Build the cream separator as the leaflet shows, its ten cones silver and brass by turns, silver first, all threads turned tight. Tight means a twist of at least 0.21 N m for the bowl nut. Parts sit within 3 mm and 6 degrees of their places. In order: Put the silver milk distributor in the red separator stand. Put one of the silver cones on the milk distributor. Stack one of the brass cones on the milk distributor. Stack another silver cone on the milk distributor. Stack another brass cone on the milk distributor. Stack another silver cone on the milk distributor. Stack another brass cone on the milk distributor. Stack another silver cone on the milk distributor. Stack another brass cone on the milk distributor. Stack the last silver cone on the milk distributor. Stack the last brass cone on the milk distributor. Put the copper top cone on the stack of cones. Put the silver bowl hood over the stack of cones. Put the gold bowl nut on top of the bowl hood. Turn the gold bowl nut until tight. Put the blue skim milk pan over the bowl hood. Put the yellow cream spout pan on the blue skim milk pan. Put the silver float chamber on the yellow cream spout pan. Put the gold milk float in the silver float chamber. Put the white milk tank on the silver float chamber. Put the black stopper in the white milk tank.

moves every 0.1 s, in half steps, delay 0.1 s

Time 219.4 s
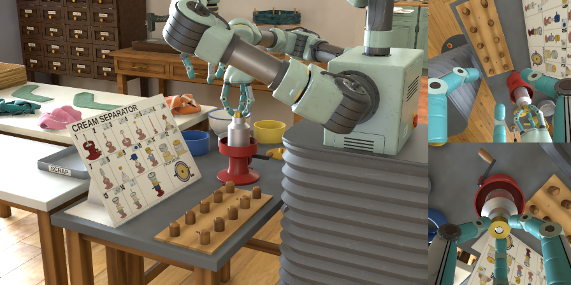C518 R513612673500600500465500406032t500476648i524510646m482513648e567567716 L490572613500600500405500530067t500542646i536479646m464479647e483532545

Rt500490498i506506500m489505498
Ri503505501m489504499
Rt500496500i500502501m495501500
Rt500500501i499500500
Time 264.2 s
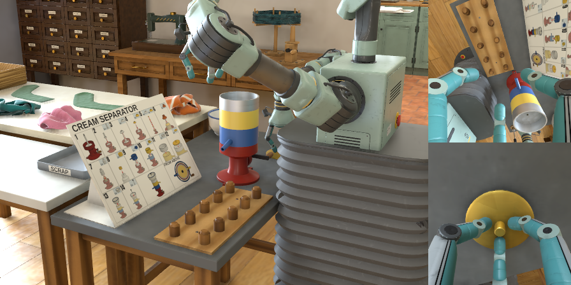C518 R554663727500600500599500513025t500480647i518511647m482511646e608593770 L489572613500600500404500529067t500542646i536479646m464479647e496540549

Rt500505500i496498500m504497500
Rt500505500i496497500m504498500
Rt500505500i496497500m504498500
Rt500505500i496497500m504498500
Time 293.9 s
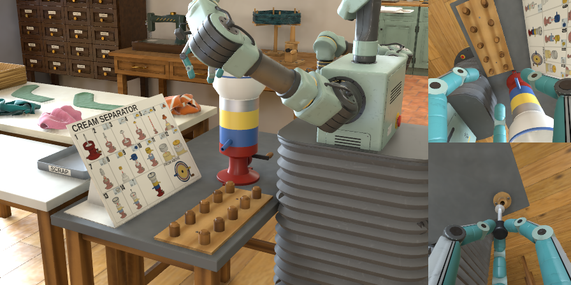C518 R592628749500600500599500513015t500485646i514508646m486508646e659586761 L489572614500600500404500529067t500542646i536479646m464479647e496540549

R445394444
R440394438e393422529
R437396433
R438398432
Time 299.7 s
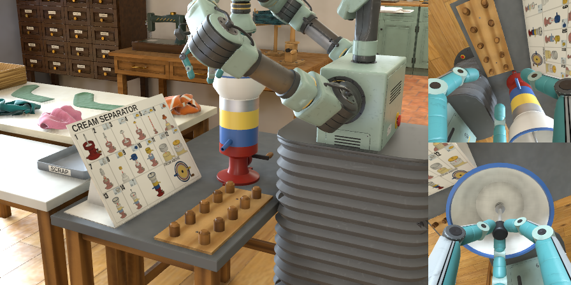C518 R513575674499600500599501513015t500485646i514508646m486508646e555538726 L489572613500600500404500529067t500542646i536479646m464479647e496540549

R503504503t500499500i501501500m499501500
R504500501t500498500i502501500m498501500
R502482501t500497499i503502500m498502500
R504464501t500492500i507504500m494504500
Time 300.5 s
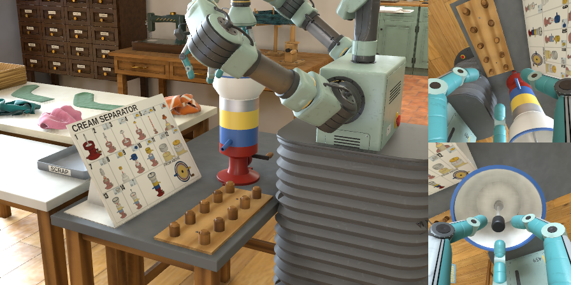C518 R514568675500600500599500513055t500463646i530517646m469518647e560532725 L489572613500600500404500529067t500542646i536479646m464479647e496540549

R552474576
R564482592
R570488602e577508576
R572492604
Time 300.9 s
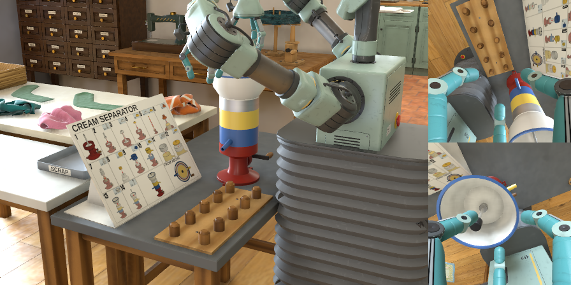C518 R523564688500600500599500513069t500457646i537521646m463521646e572531736 L489572613500600500404500529067t500542646i536479646m464479647e496540549

R572498604
R570500602
R566502594
R559502582
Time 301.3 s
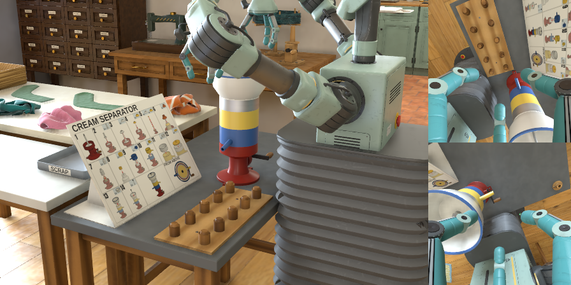C518 R535564706500600500599500513069t500457646i537521646m463521646e587533747 L489572613500600500404500529067t500542646i536479646m464479647e496540549

R546502562
R530502541
R517500523
hold
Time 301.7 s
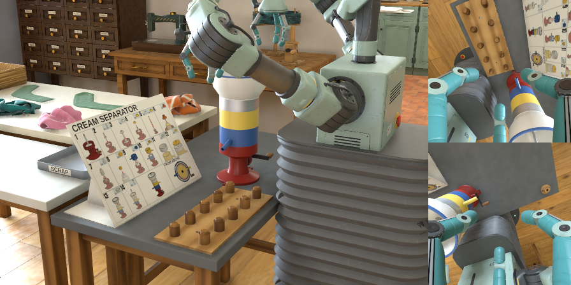C518 R542564717500600500599500513069t500457646i537521646m463521646e596534752 L489572613500600500404500529067t500542646i536479646m464479647e496540549

R504498501
hold
hold
hold
hold
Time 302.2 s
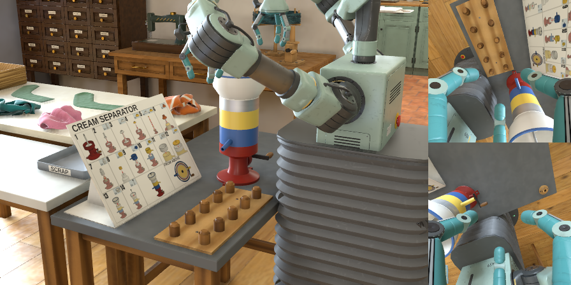C518 R543564717500600500599500513069t500457646i537521646m463521646e597534752 L489572613500600500404500529067t500542646i536479646m464479647e496540549

R501498498
hold
hold
R502498499
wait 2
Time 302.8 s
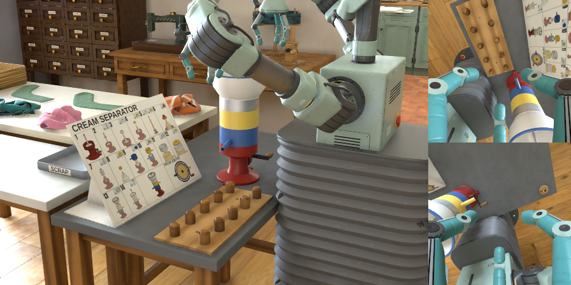C518 R542564717500600500599500513069t500457646i537521646m463521646e596534752 L489572613500600500404500529067t500542646i536479646m464479647e496540549

hold
hold
hold
hold
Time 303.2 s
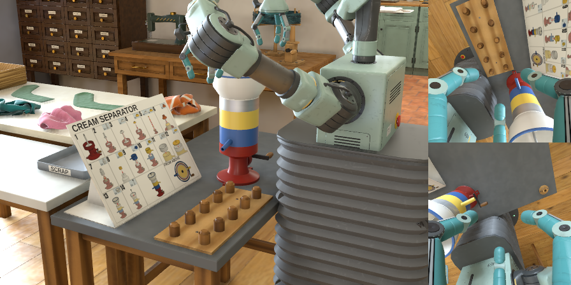C518 R542564717500600500599500513069t500457646i537521646m463521646e596534752 L489572613500600500404500529067t500542646i536479646m464479647e496540549

hold
hold
hold
R502498499
done
